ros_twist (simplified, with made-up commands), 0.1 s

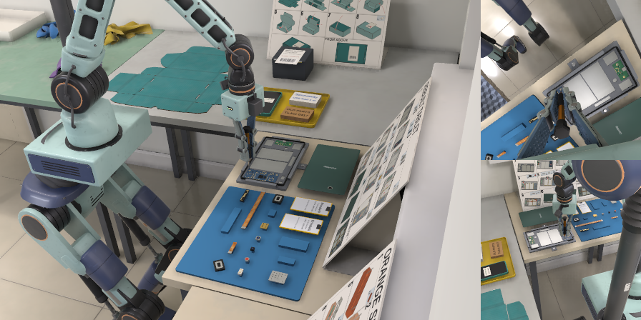R 409 123 848, 0 -1 -100, 35 94 -1, 12. Base. Camera 889 -959 1642, -35 75 -57, 93 37 -8

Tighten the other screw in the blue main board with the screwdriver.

twist: {linear: {x: -0.006, y: -0.008, z: -0.020}, angular: {x: -0.06, y: -0.07, z: -0.01}}
gripper: {position: 0.006}
cmd_vel: {linear: {x: 0.000, y: 0.000}, angular: {z: 0.00}}
